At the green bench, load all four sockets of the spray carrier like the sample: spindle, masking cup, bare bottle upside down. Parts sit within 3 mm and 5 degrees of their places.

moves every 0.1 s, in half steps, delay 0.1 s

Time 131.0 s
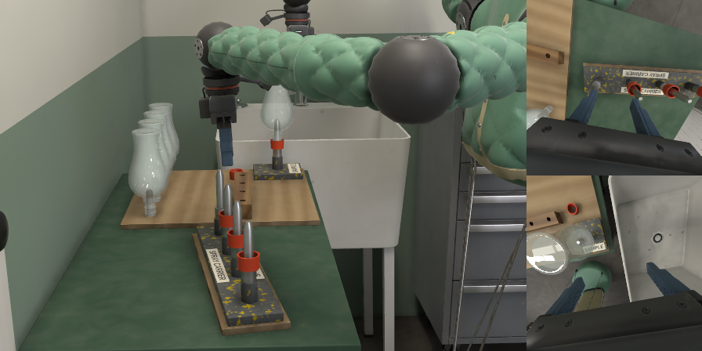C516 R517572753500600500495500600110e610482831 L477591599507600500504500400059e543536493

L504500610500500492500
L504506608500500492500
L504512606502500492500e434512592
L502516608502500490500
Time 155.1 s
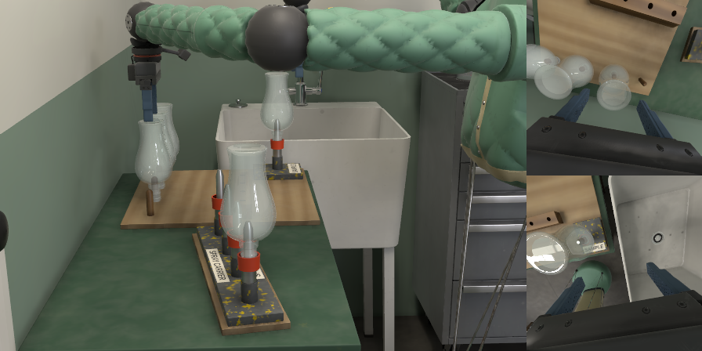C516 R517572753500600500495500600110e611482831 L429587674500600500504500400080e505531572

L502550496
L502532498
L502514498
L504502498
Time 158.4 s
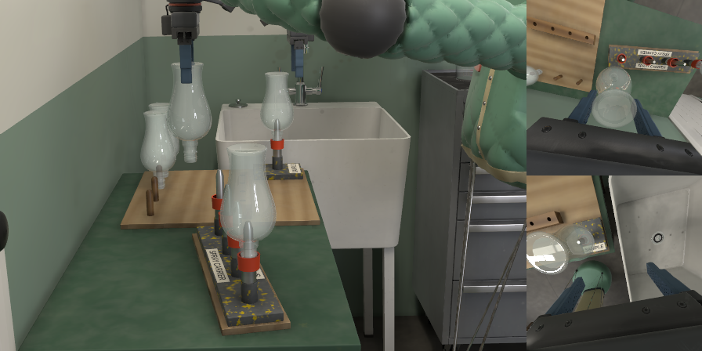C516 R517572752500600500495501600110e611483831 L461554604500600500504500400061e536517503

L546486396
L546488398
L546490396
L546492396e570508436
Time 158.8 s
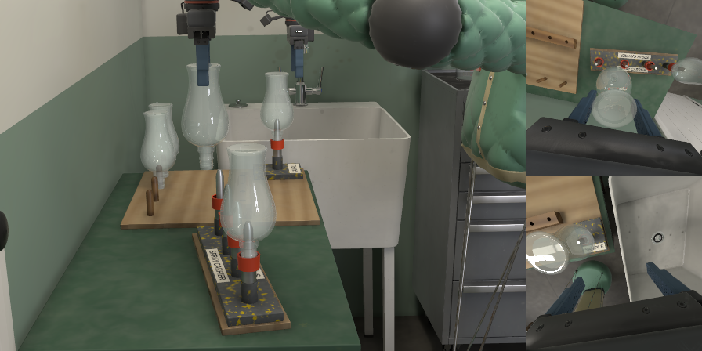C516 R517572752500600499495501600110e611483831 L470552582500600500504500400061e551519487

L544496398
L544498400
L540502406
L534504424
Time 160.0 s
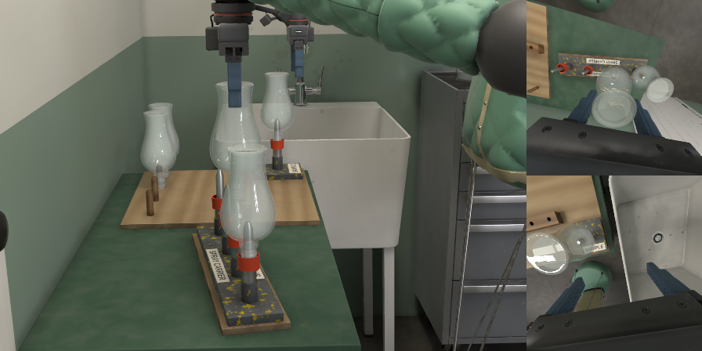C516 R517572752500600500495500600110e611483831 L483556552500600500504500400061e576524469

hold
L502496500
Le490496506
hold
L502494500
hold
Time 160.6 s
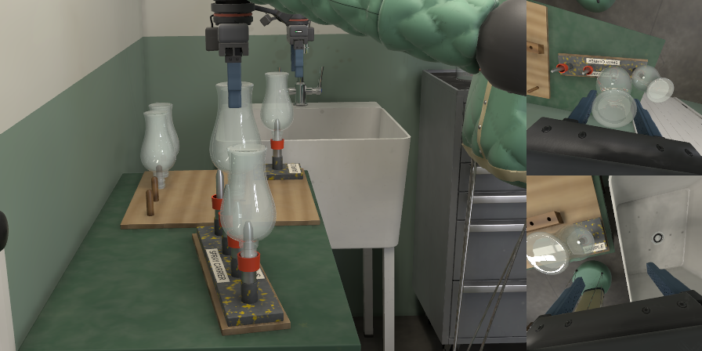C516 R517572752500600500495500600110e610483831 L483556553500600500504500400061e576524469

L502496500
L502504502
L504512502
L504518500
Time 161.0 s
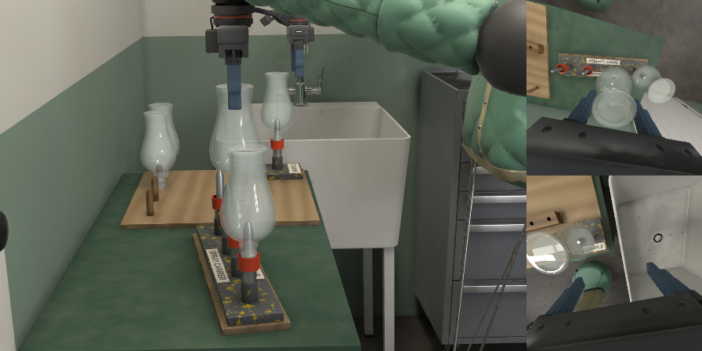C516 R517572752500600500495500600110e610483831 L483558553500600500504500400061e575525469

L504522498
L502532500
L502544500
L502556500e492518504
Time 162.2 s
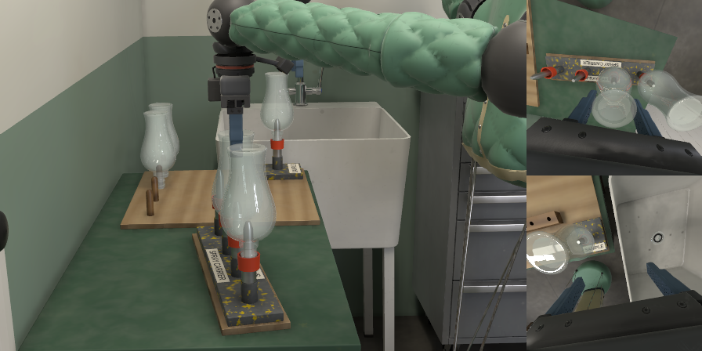C516 R517572752500600500495500600110e610482831 L483577553500600499504499400061e577531468

hold
L502500500502500500511
hold
hold
hold
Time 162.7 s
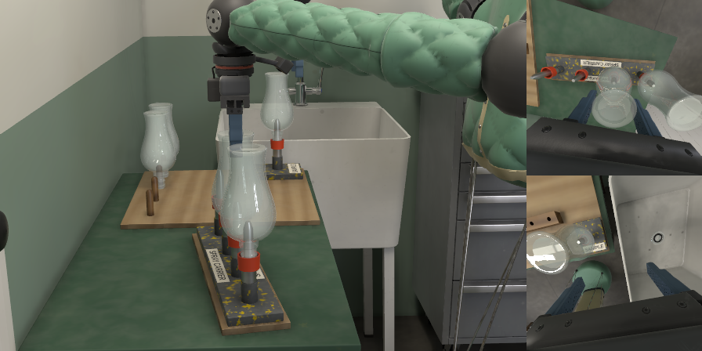C516 R517572752500600500495500600110e610482831 L483577553500600500504500400072e577531468

L502498500500500500500
hold
L504486498500500500512
L504466498
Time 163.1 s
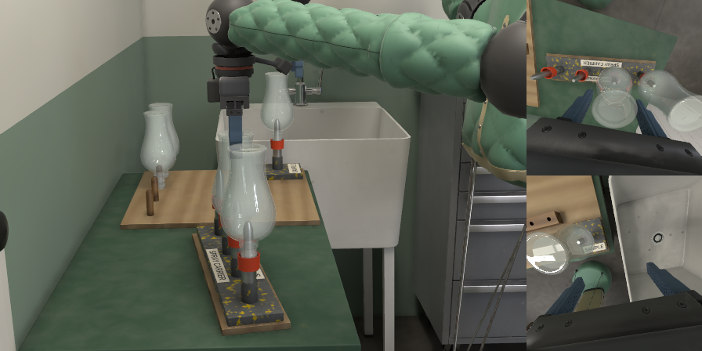C516 R517572752500600500495500600110e610482831 L483576553500600500504500400084e577530468

L500450506
L496444516
L486446538
L476456568e432476544
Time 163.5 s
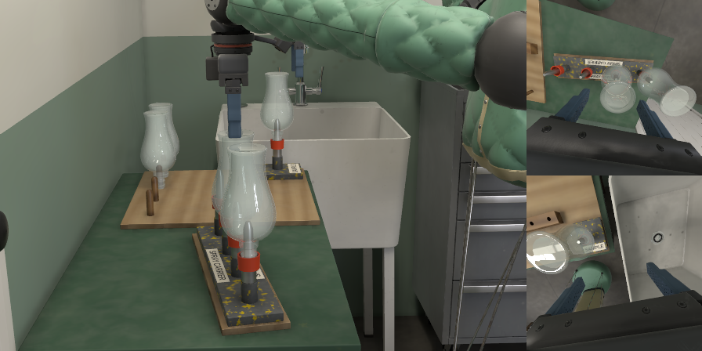C516 R517572752500600500495500600110e610482831 L482565557500600500504500400084e572527470

L470468590e418478556
L466478602e410482566
L464488608e410488570
L464494606e412488576
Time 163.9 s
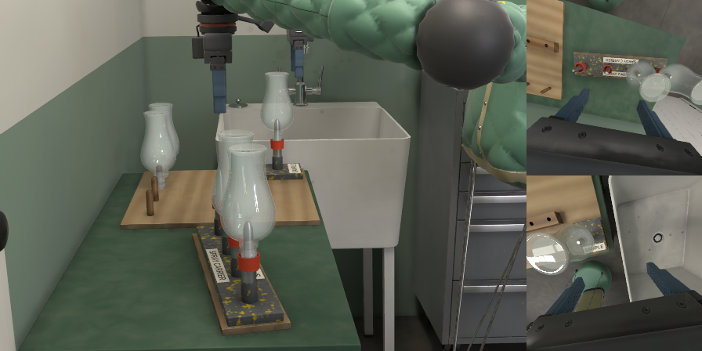C516 R517572752500600500495500600110e610483831 L474561578500600500504500400084e555522483

L466500604
L464500606
L464504602
L464508604
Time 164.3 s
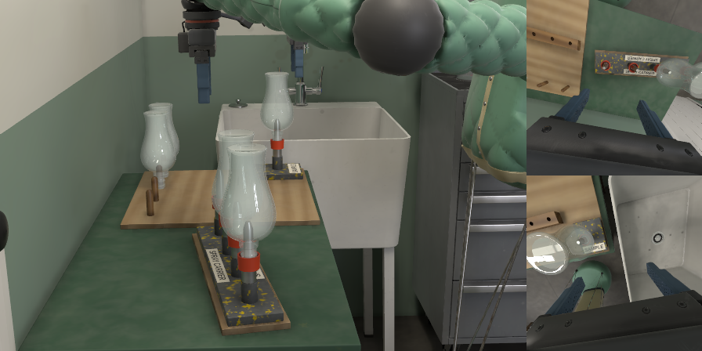C516 R517572752500600500495500600110e611483831 L465562601501600500504499400084e538521499

L466510604e428500594
L466510604e434500594
L466510602e440502594
L464514604
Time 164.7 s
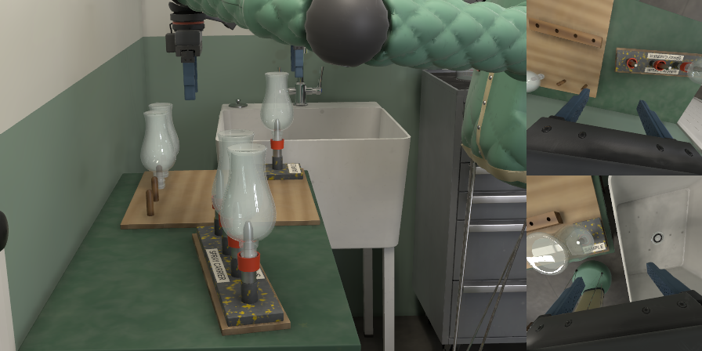C516 R517572753500600500495500600110e611483831 L456565625501600500504500400084e524520518

L464514602
L466516602
L466516602
L464516604
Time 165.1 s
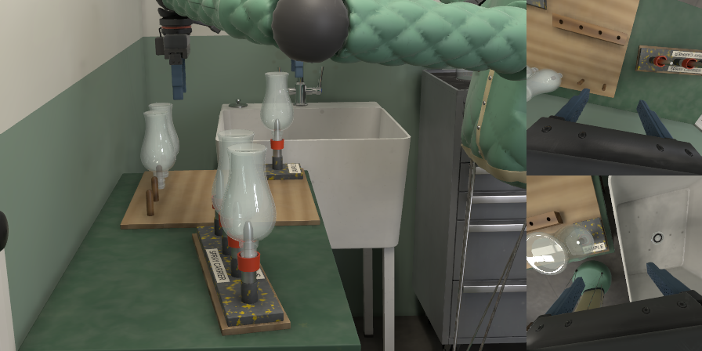C516 R517572753500600500495500600110e611483831 L448568647501600500504499400084e514522539

L464518604
L464520604
L466522602
L466522600
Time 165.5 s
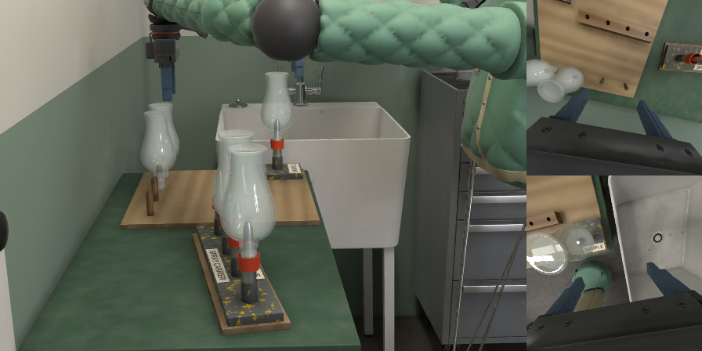C516 R517572753500600500495500600110e611482831 L439573670501600500504500400084e507524563

L466524600
L466526598
L468528592
L474528576
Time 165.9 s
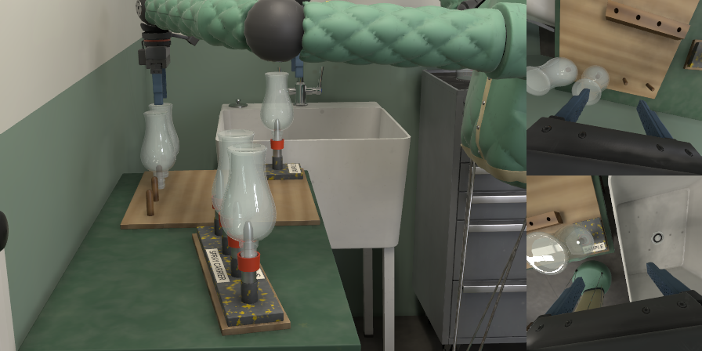C516 R517572753500600500495500600110e610482831 L431580692501600499504499400084e504528588

L480526554
L488522532
L494512514
hold
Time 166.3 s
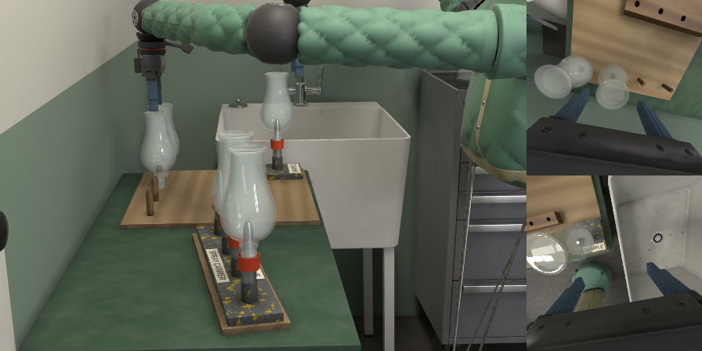C516 R517572752500600500495500600110e610482831 L428585701500600500504500400084e504531599

hold
hold
hold
L504526498500500500496
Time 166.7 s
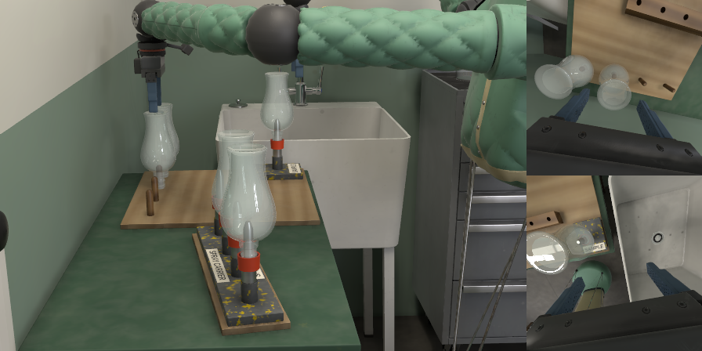C516 R517572753500600500495500600110e610482831 L428585701500600500504500400084e504531599

L504552498500500500490
L504552496
L502530498
L502514498
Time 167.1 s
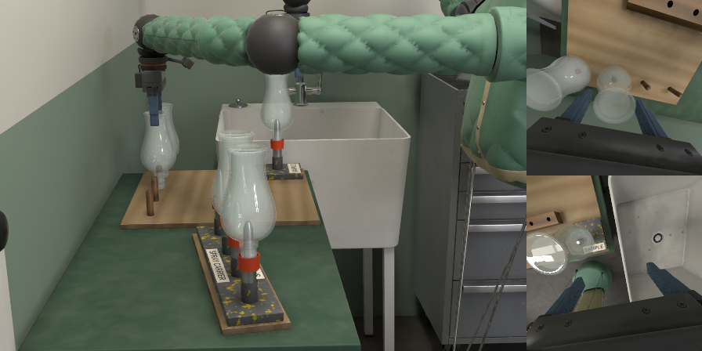C516 R517572753500600500495500600110e610482831 L428595701500600500504500400074e504536599

hold
hold
L504496498500500500460
L502496498500500500460
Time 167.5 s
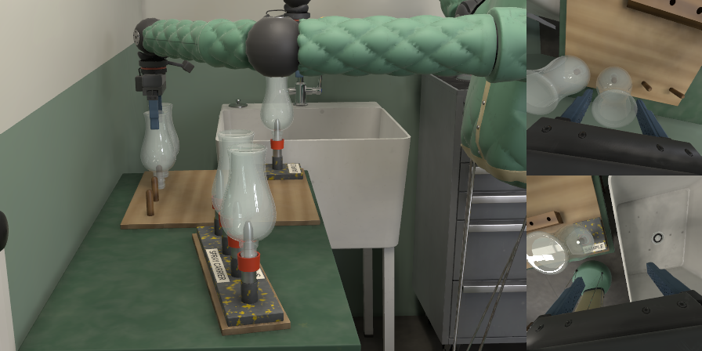C516 R517572753500600500495500600110e610482831 L428596701500600500504500400068e504536599

L502496498500500500460
L502496496500500500490
L502486496500500500490
L504464498500500500490
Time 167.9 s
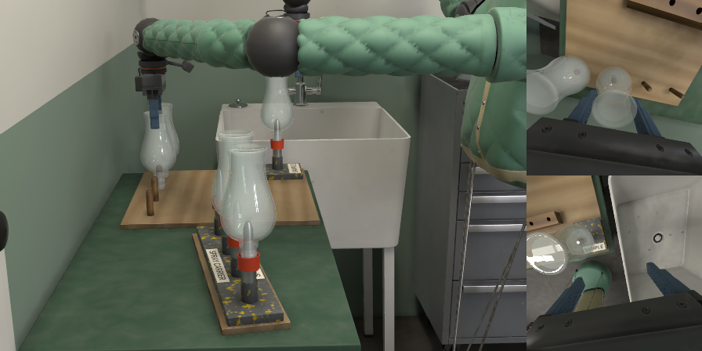C516 R517572753500600500495500600110e610482831 L428596701501600500504500400061e504536599

L504436498
L504410498
L504404498
L504420498
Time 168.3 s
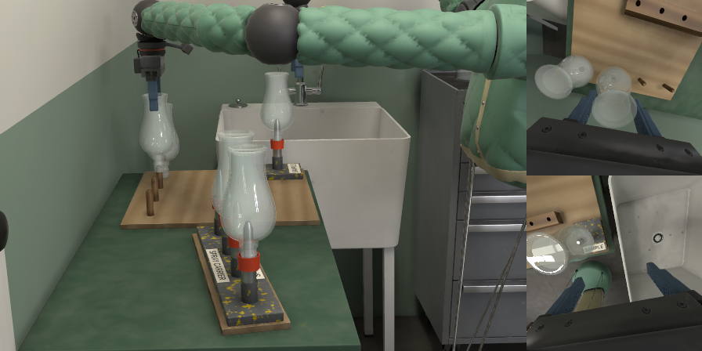C516 R517572752500600500495500600110e611482831 L428580701501600500504500400061e504528599

L508436484
L514442462
L524446436
L534452416e500482424
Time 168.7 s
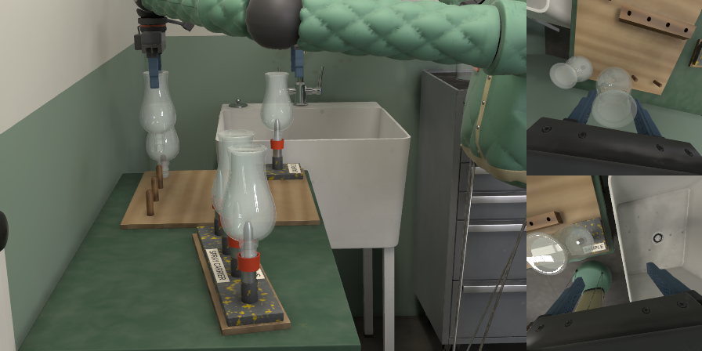C516 R517572753500600500495501600110e610482831 L431568694501600499504499400061e505522590

L540456404e504482410
L540462400e508488408
L540468400500500500500
L540474402
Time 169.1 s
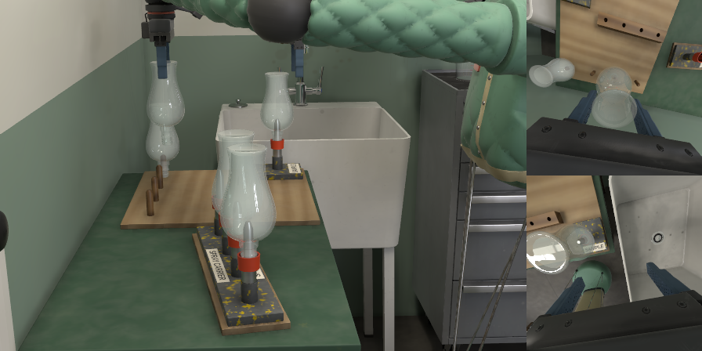C516 R517572752500600500495500600110e611482831 L439561673500600500504500400061e507517566

L542476400
L542476398
L542476396
L542478396
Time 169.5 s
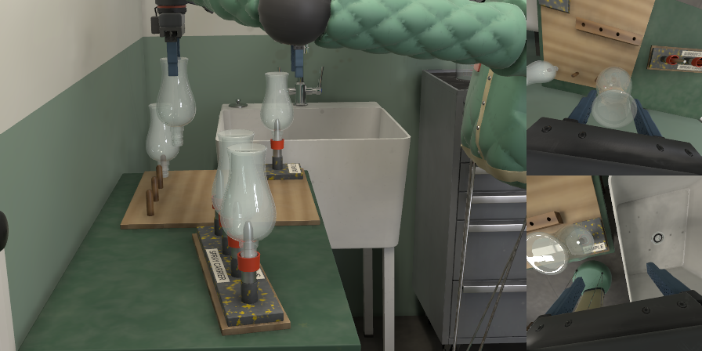C516 R517572752500600499495501600110e611483831 L448557652500600500504500400061e513516544

L542482396
L542484396e538504412
L542486398e540500418
L542486396e544502418
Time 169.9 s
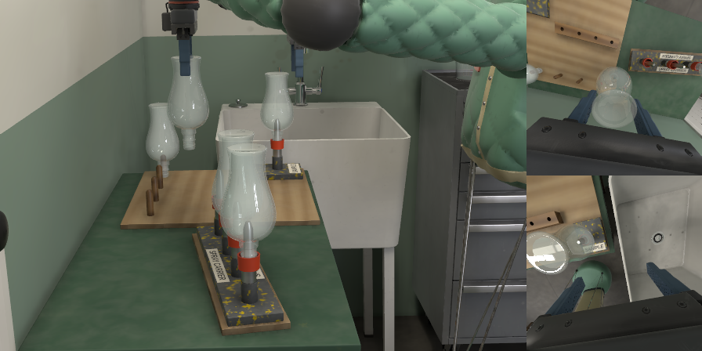C516 R517572752500600500495501600110e611483831 L457554630500600500504500400061e522516523

L542486396
L542488398
L542490396
L542492398
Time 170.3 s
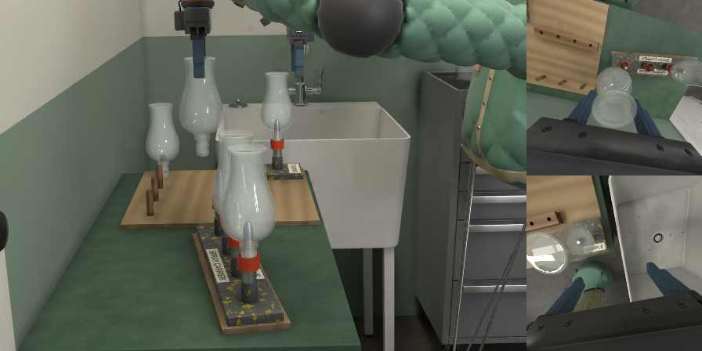C516 R517572752500600499495501600110e611483831 L466552608500600500504500400061e535517504

L540494396e560508428
L540498398
L538502408
L532506424
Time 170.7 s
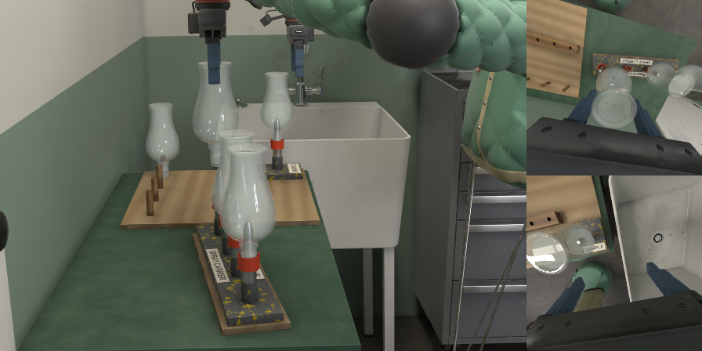C516 R517572752500600500495500600110e611483831 L475553588500600500504500400061e549519488

L522510442
L514512464
L508508484
L506502494
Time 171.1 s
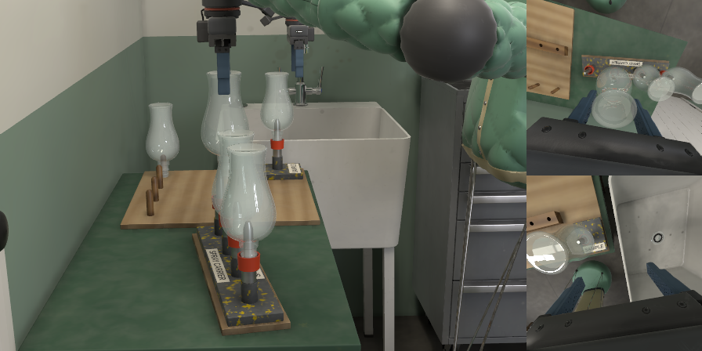C516 R517572752500600500495500600110e611483831 L478556579500600500504500400061e556522482

hold
hold
L502494498
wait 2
L502496496
hold
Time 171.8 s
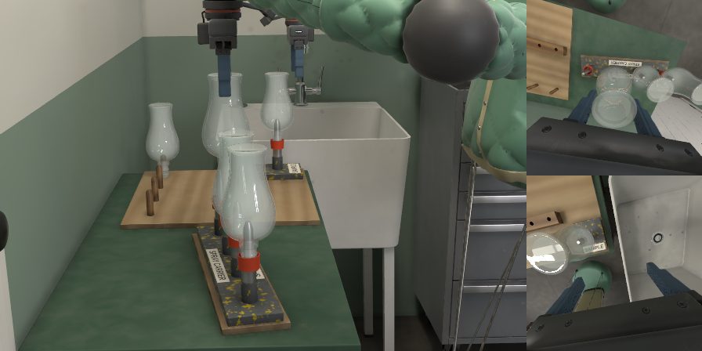C516 R517572752500600500495500600110e611483831 L478556579500600500504500400061e556522482

hold
hold
L504504500
L504512502
L504520500e494508504
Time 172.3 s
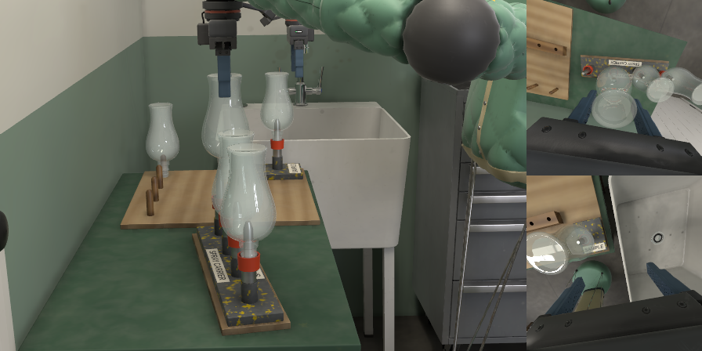C516 R517572752500600500495500600110e611483831 L478557579500600500504500400061e556523482

L502522498e496506502
L502534496
L502544498
L504556498
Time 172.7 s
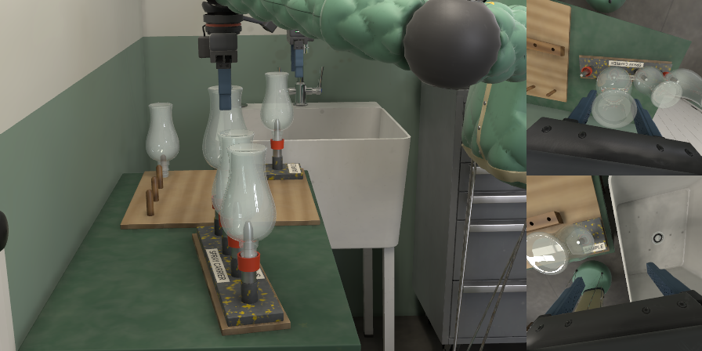C516 R517572752500600500495500600110e611483831 L478565579500600500504500400061e557526481

L504560498
L502544498
L502524498
hold
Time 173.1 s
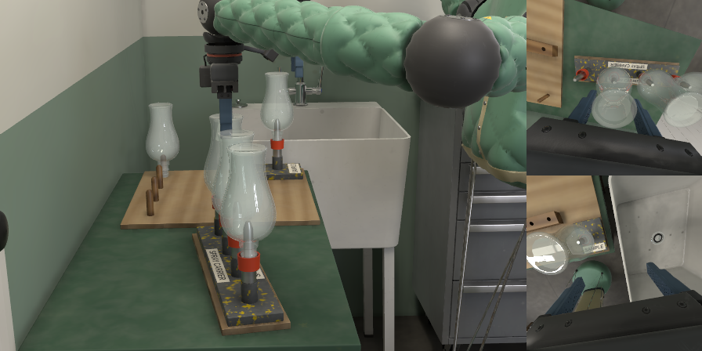C516 R517572752500600500495500600110e611483831 L478576579500600500504500400061e557530481

L504498498
hold
L502496498
L502498498500500500511
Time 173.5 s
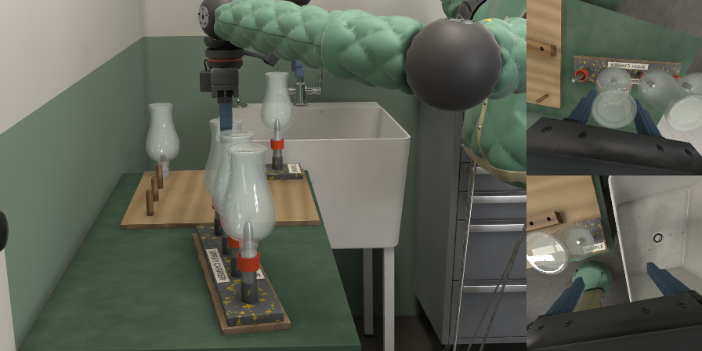C516 R517572752500600500495500600110e611483831 L478577579500600500504500400061e557531481

hold
hold
hold
L502494498500500500512
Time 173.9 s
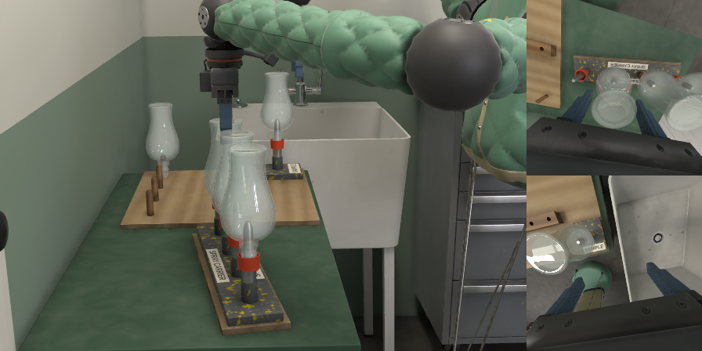C516 R517572752500600500495500600110e611483831 L478577579500600500504500400072e557531481

L502476498
L502456500e492480508
L502446500
L500446504
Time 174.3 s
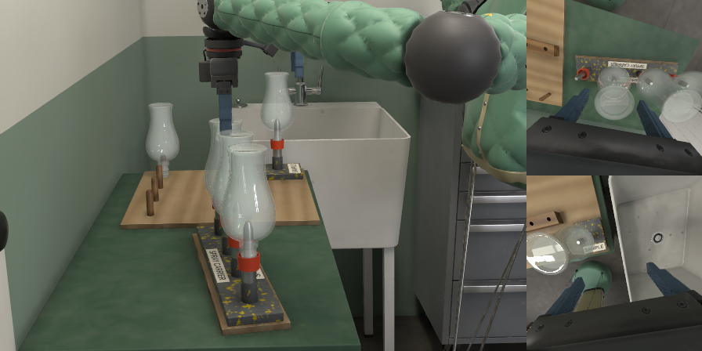C516 R517572752500600500495500600110e611483831 L478570579500600500504500400084e557527481

L494454526500500502500
L484464550500500504500
L476476574500500504500
L470484592500500504500e430486568
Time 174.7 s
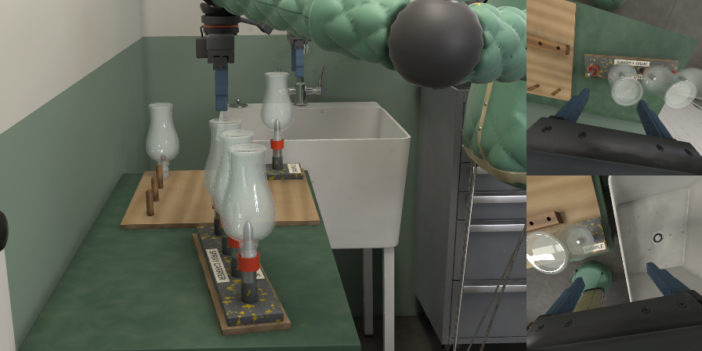C516 R517572752500600500495500600110e611483831 L474562589498600500504500400084e549523488

L468492600500500506500e426488578
L466496604500500506500e426490584
L468502602502500506500
L468502602502500506500
